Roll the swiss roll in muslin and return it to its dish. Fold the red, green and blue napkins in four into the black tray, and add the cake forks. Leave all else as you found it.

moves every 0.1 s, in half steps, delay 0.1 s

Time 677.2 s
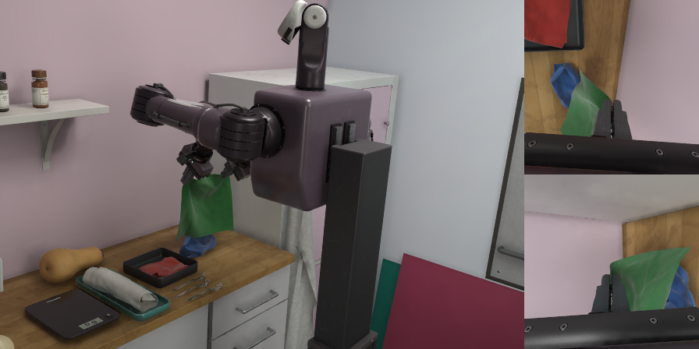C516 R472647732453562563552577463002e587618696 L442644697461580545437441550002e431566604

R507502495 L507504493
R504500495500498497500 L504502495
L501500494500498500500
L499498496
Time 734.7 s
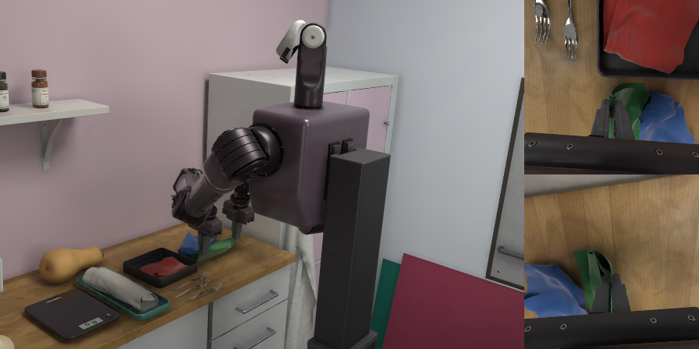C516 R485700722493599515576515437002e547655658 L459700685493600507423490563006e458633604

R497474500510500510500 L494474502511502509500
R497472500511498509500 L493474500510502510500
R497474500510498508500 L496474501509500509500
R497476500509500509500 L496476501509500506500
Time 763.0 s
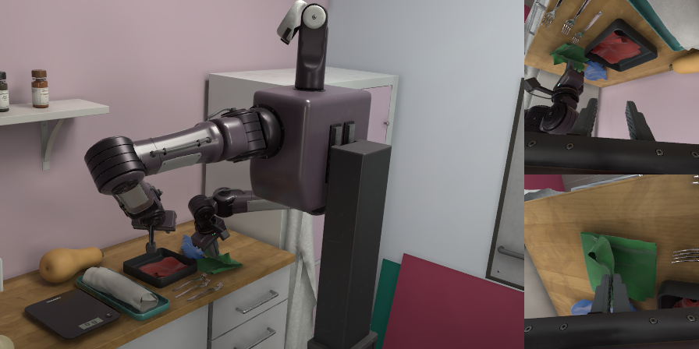C516 R469701683520587544441547434003e548641669 L433659628500558582400499500039e432579507

R495512493505500497500
R495512493504500495500
R495512493
R497512492503500498500
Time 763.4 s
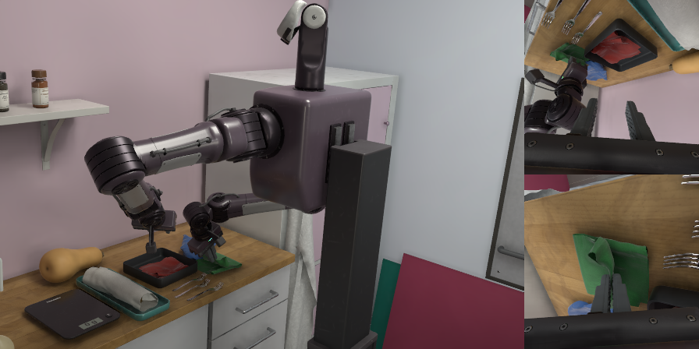C516 R468704681523585547443551436003e543640669 L433659628500558582400499500039e432579507

R498510494505498497500
R499506496
R500504497
hold
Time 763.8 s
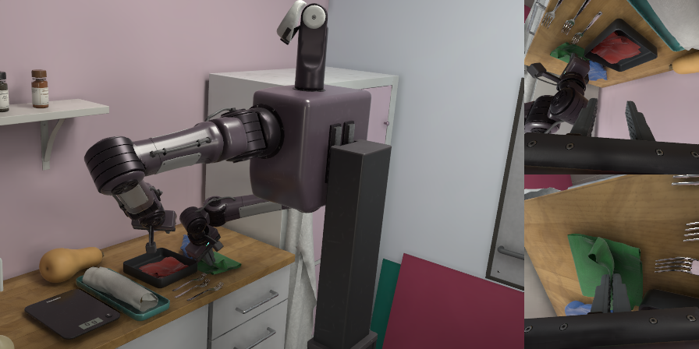C516 R467706680524584549444553436003e540640668 L433659628500558582400499500039e432579507

hold
hold
R504498502500500500510
R504498502500500500504
R504498499500500500506
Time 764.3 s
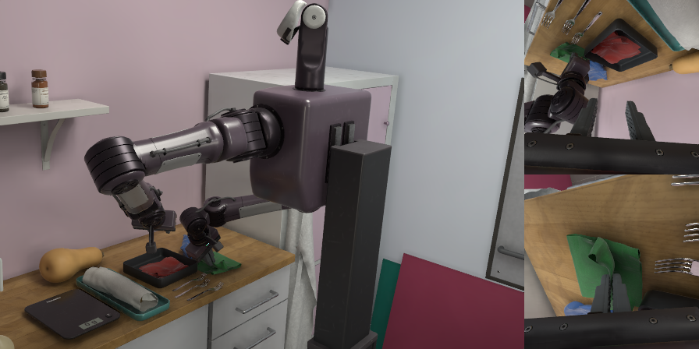C516 R467706680524584549444553436003e540640668 L433659628500558582400499500039e432579507

R504498499
R506498501502500499507
hold
R506500501500500500505
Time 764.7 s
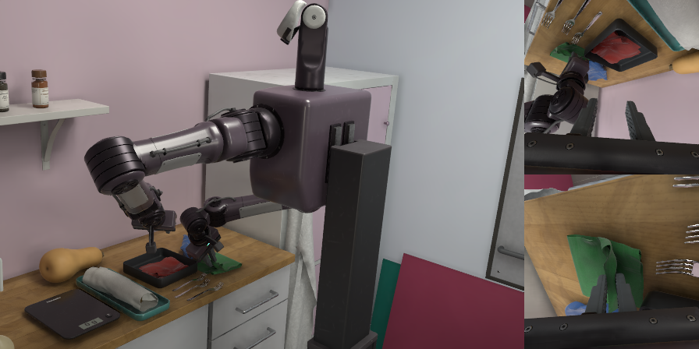C516 R467706680524583550444554437012e540640668 L433659628500558582400499500039e432579507

hold
R504498499
hold
R504498495
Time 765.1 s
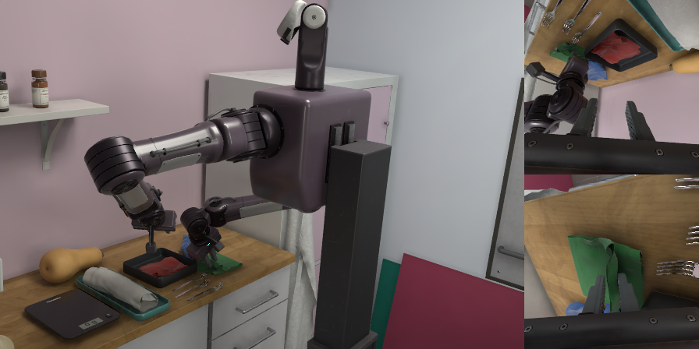C516 R468706680524583550444554437017e541640668 L433659628500558582400499500039e432579507

R501498492
R500496486
R499494481
R498494480
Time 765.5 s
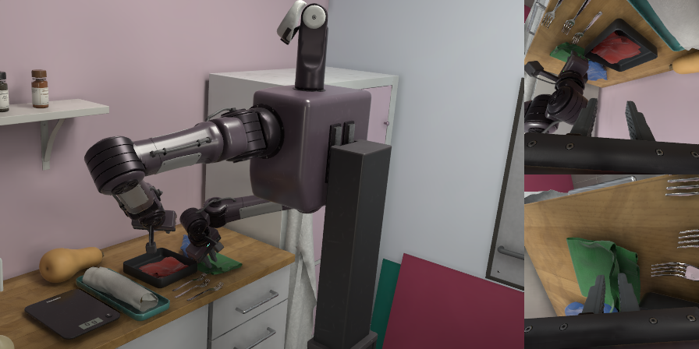C516 R467706677524583550444554437017e540640667 L433659628500558582400499500039e432579507

R496492481
R496492481
R496490481
R497488485
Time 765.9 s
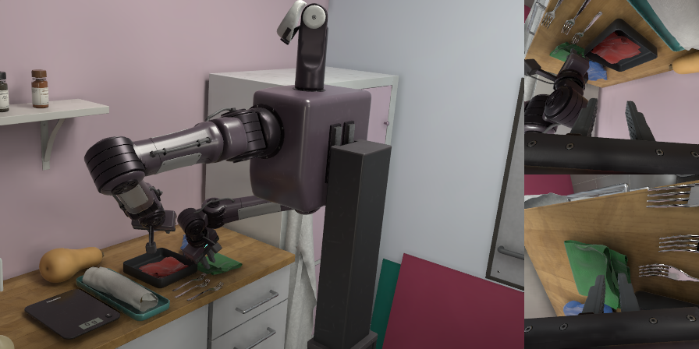C516 R466704673524583550444554437017e539640666 L433659628500558582400499500039e432579507

R496486488
R498482490
R498478494500500503500
R499474498499500506504
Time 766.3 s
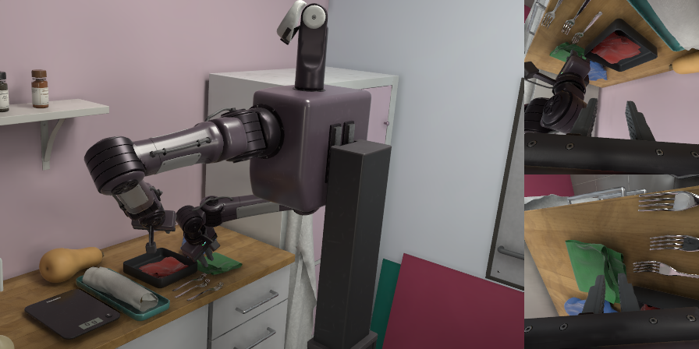C516 R465700670523584549444553436017e538640665 L433659628500558582400499500039e432579507

R499470498497500507500
R498468497497498507506
R499466498497498510500
R499464498497498510508
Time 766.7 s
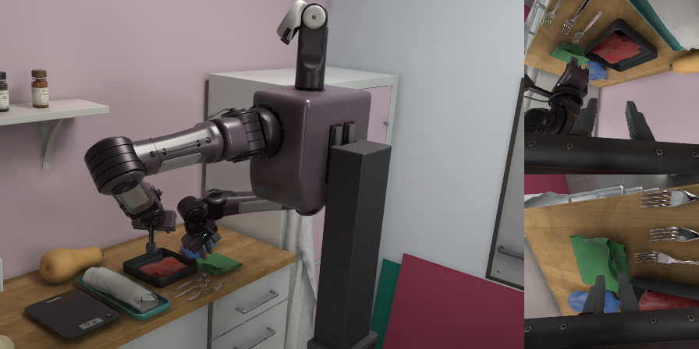C516 R464695670519586548442549435019e540641665 L433659628500558582400499500039e432579507

R498464501497498510500
R498466504498498511503
R501466509498498511500
R504464517496498512503
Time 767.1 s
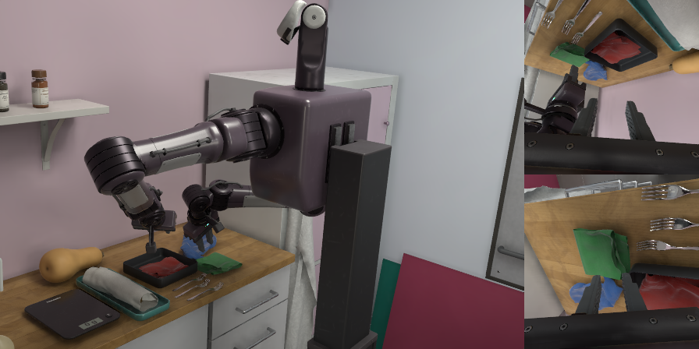C516 R463686671510588546439542433028e545642666 L433659628500558582400499500039e432579507

R504462524498496514500
R506462530498496514503
R507464534496496515500e527504500
R508466536496496515503
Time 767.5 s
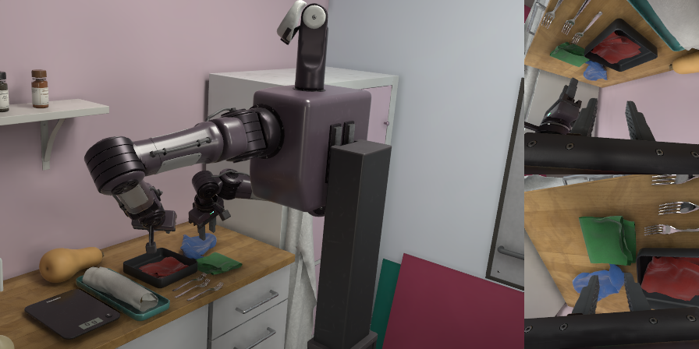C516 R463678677499590544437533430034e552642668 L433659628500558582400499500039e432579507

R507468531496498512500
R508476526500498510503
R505484518500498507500
R505490511
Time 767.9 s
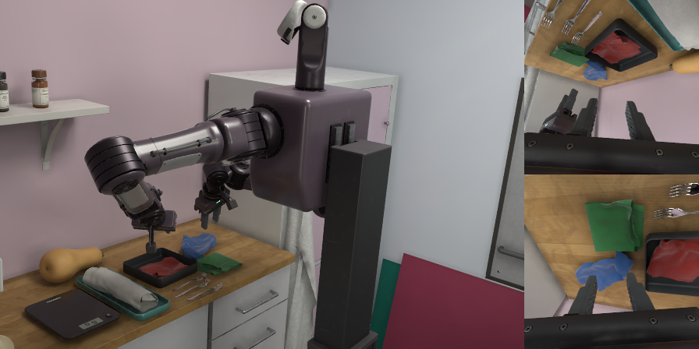C516 R465673682492590542436528428040e556643668 L433659628500558582400499500039e432579507

hold
hold
hold
R502500506498500501500
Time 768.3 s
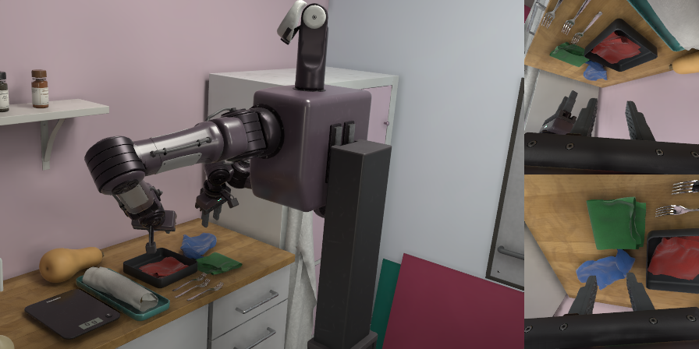C516 R465672683491590542436527428040e557643668 L433659628500558582400499500039e432579507

R501500512
R501502519498500504500
R501502529498500504500
R501504536497500502500
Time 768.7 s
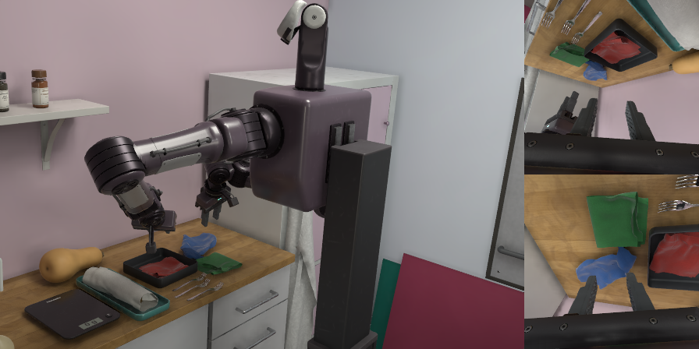C516 R464673686489591541435525428040e557643667 L433659628500558582400499500039e432579507

R500506542495500503503
R499508547496500505500
R498508550496500505500
R500508552495500503500
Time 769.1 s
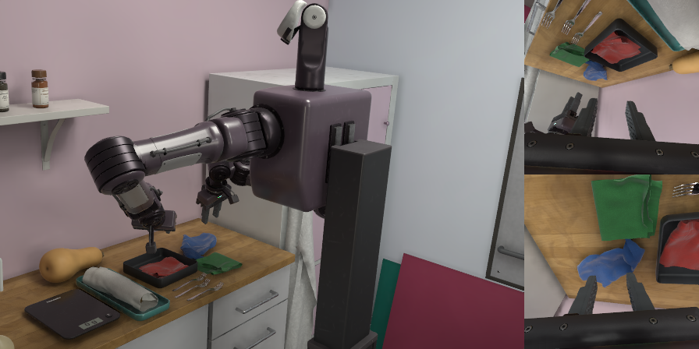C516 R463674696487592538435521427040e557643667 L433659628500558582400499500039e432579507

R498508553495500506500
R499510554495500506500
R501510550496500505500
R501510546496500505500
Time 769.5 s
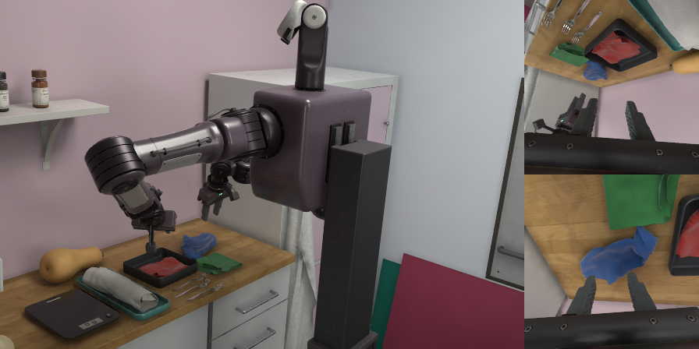C516 R462677708484593534434515426043e556643665 L433659628500558582400499500039e433579507

R501510543495500503500
R500512542495498503500
R502514540498498504500
R504518541497500502500
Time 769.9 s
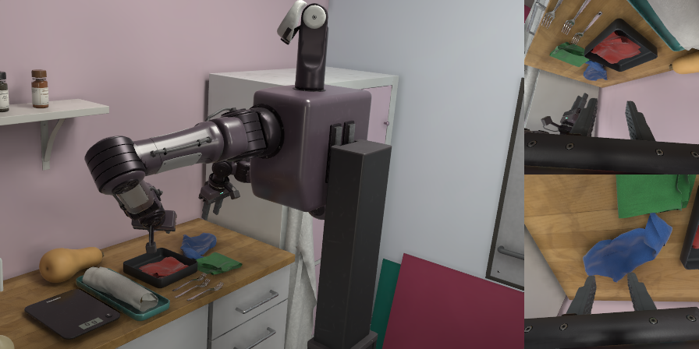C516 R462680717481593530435511425043e553643665 L433659628500558582400499500039e433579507

R504522544495500503500
R504526544495500503500
R504528544495500503500
R505528543495498503500
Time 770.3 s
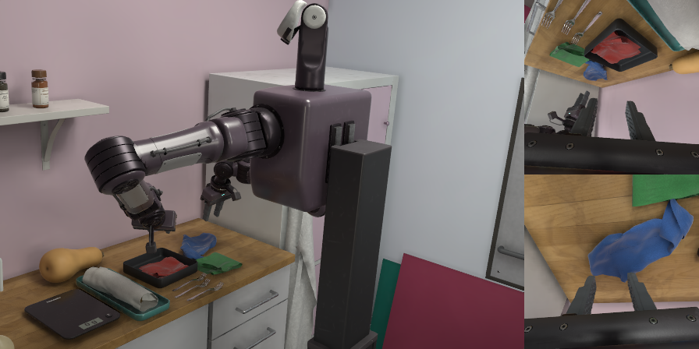C516 R462685727479594527434507425043e550642667 L433659628500558582400499500039e433579507

R504528541495498503500
R504528537496500501500
R504524534496500501500
R505522528497500502500
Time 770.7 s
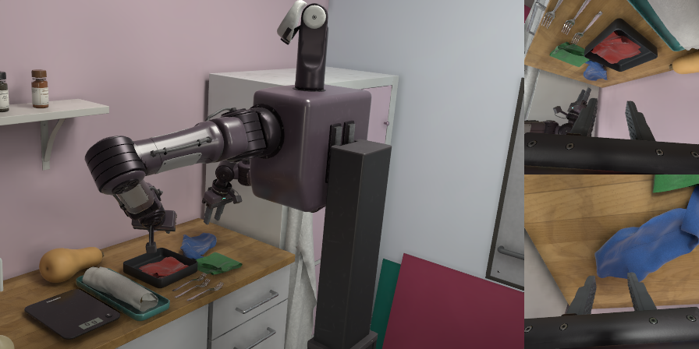C516 R462692736478595523435503424043e547640671 L433659628500558582400499500039e433579507

R503518522497498502500
R503510515
R504506509
hold
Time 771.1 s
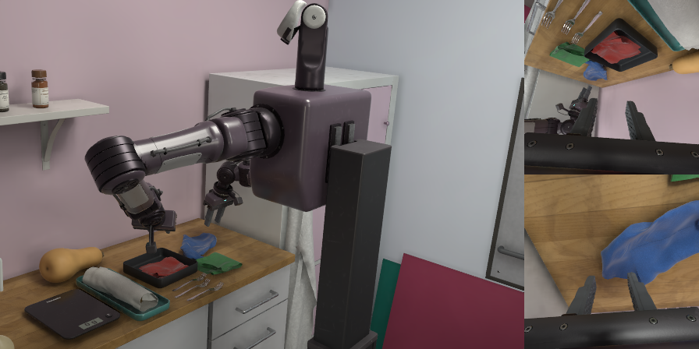C516 R462696740477595521436501423043e545638674 L433659628500558582400499500039e433579507

hold
R502498499
hold
R501500502
R500506503
